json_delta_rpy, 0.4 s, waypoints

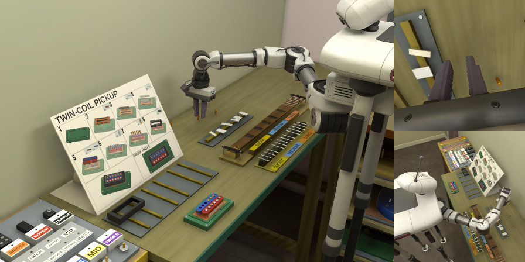R 772 -57 81, -1 0 -100, 100 0 -1, 21. Base. Camera -175 1440 910, 48 -75 -45, -83 -55 3

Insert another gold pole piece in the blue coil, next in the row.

{"arm": {"position": {"x": 56.5, "y": -77.6, "z": -10.9}, "rotation": {"roll": 0.0, "pitch": -0.5, "yaw": 0.0}}}
